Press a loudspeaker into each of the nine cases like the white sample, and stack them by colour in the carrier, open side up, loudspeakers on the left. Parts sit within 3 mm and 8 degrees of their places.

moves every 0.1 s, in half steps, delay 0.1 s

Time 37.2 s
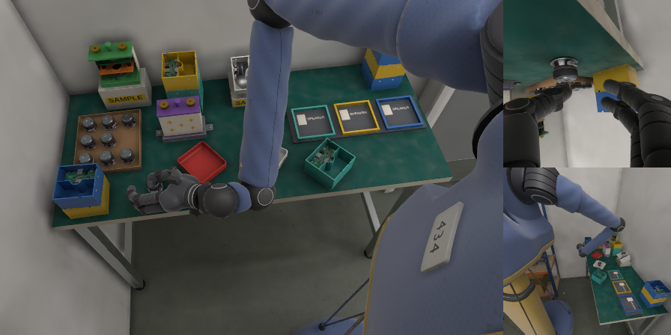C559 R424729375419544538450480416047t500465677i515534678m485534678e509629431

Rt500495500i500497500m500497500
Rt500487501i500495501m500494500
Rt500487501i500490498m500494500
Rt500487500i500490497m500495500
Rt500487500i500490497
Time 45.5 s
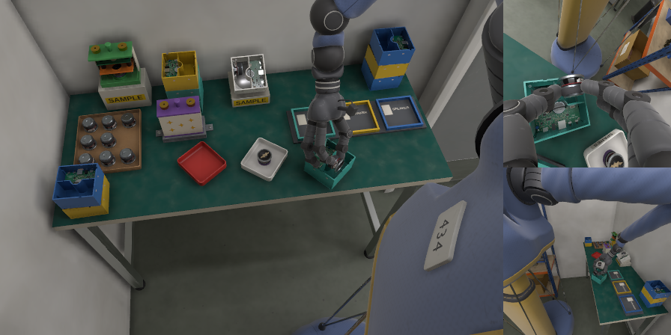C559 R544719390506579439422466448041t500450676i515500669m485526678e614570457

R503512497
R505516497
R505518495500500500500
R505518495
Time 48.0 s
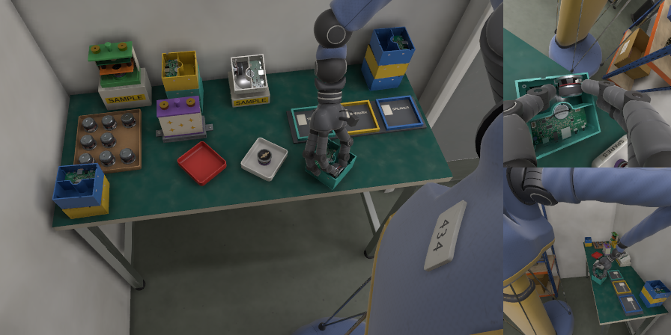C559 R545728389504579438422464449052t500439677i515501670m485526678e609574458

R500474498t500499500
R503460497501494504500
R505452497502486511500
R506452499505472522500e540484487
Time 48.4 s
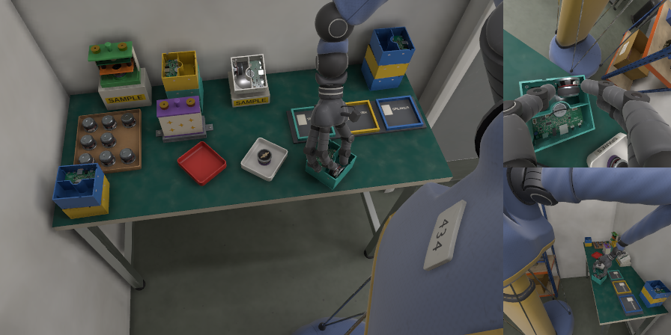C559 R545723389504579439424463446053t500438677i515500671m485526678e612571457

R512462503509458531500
R513478505513442542500
R517490506514428546500
R515498506516422547500
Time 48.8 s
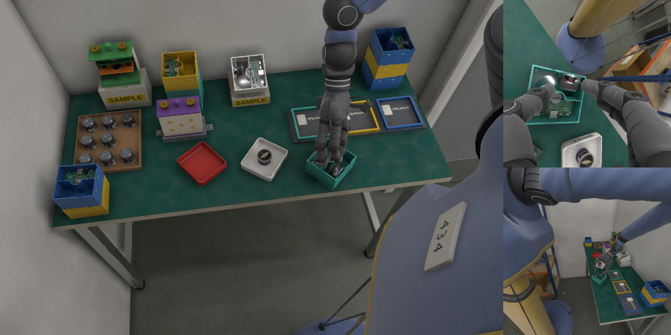C559 R548717391503584446458452423053t500438677i515500671m485526678e621567455

R515498508516420545500e522492493
R517498506517420543500
R517498506517418541500
R519498505518416537500
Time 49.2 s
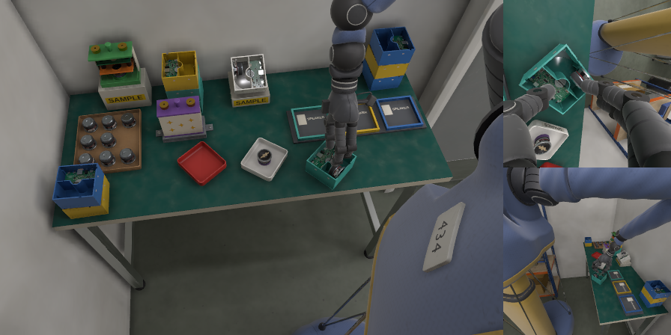C559 R551717393503590457524458412053t500438677i515500670m485526678e625565453

R517498506516414535500
R517498506517414533500e514490493
R517498506518414529500e518496492
R517498506518412527500
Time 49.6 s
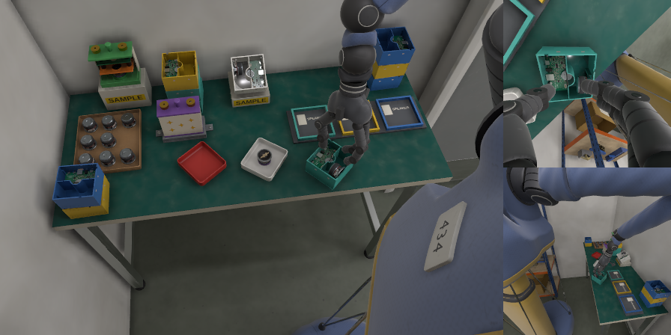C559 R554717395502595470579480442053t500438677i515500670m485526678e627562452

R519500507517410523500
R519498507518410519500
R517498506519410517500
R515498508517410514500e505496497
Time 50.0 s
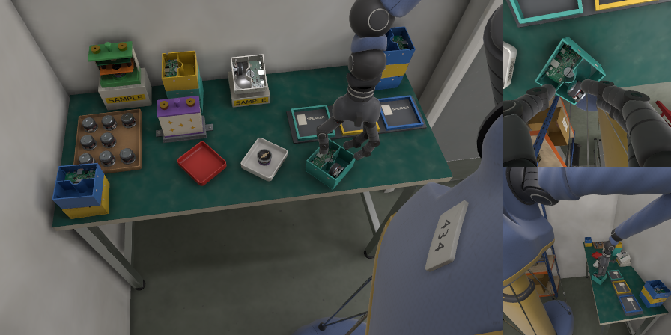C559 R558717398501599483600499502053t500438677i515500670m485526678e629561451

R517500506518410510500e509498496
R515500506517418508500
R516498504516430504500
R510496502512450503500
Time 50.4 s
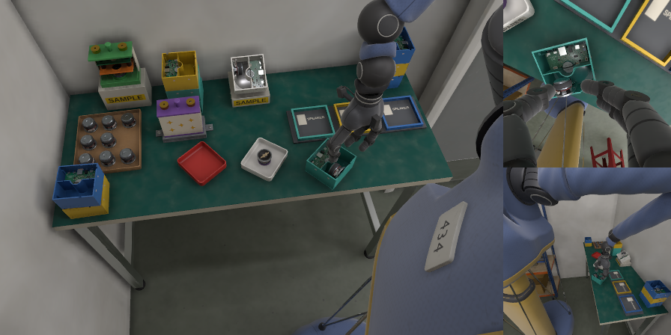C559 R561718400500600495580503560053t500438677i515500670m485526678e630560451

R504498499508468502500
R502498499502484500500
hold
R500498498
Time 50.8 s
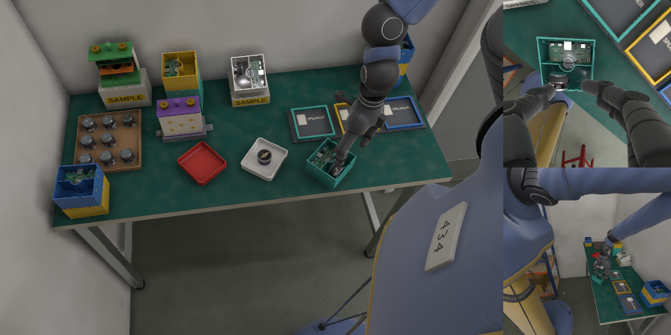C559 R562718400500600499565501576053t500438677i515500670m485526678e629560451

hold
Rt500517500i500525506m500517500
R501502496502500500500t500508500i500546508m500526500
R501506496t500497500i500553506m500530500
R501514496i500538502
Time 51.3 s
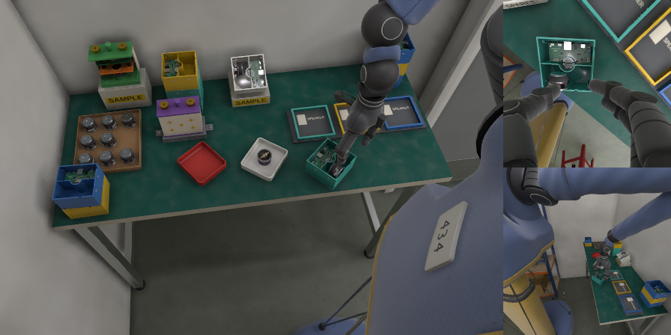C559 R562718400500600500566501576060t500449677i515521676m485540678e629560451

R501520496
R501522496
R503522497500498500500
R505520497
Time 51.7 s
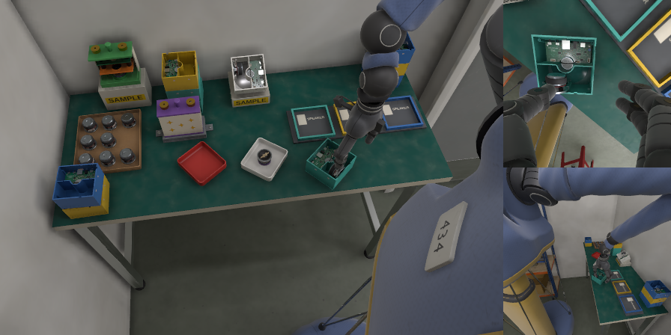C559 R562722400500600500566500576097t500439677i515558678m485559678e626562452

R506520499i500501500
R506522501502500499500
R506526501
R506526501
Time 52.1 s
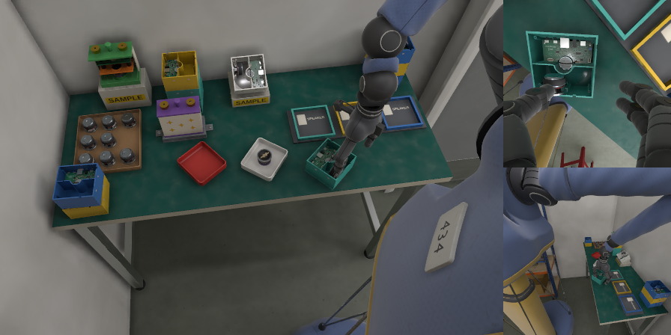C559 R562726400499600499565502576100t500437676i515559678m485559678e624563453

R506526501t500503501
R506524499
R508528502
R510530502t500504501
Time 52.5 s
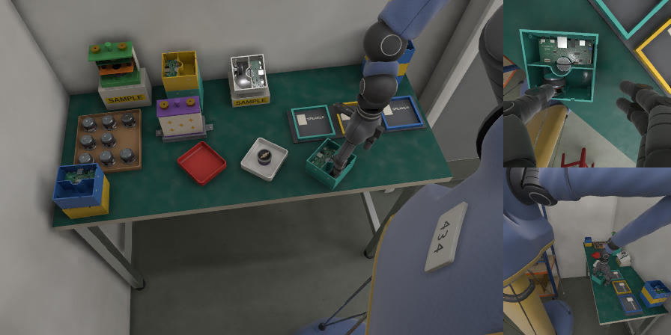C559 R562729400497600497565504576100t500437676i515559678m485559678e624564453

R510530502
Rt500505502
Rt500506503
R508526502
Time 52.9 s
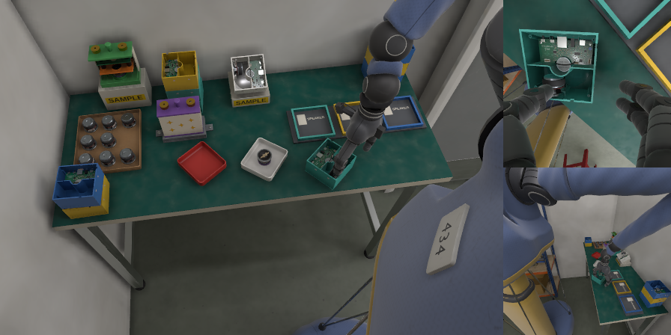C559 R563730400495600495565507576101t500436675i515559678m485559678e625562453

Rt500507503
R508524502t500508503
R508512502
R506498499
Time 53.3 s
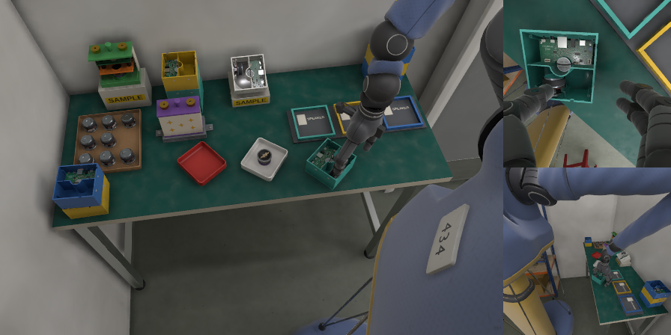C559 R563730400494600495565508576100t500437676i515559678m485559678e625562453

R493480496t500509503e482520508
R477462494t500510502e486518507
R451462489
R436472483t500497499
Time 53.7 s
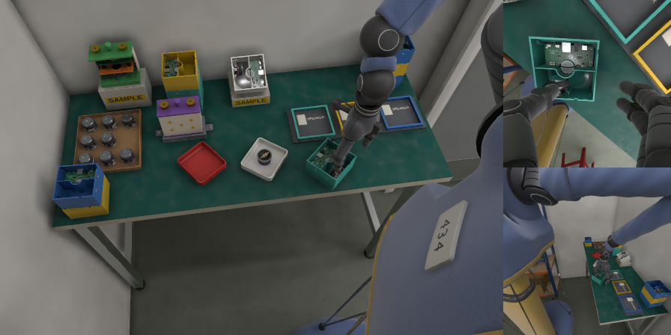C559 R560725400499600499565502576092t500445679i515559678m485559678e625564453

R440486486t500494498
R457494492t500494498
R481498495
R497498495500500500500
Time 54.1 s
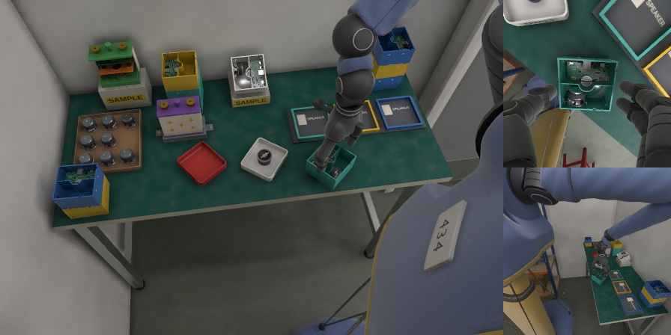C559 R549722398500600500565500576097t500440677i515559678m485559678e616569456

hold
hold
R500508498t500496500i500504500m500504500
R500520498t500493500i500507500m500507500
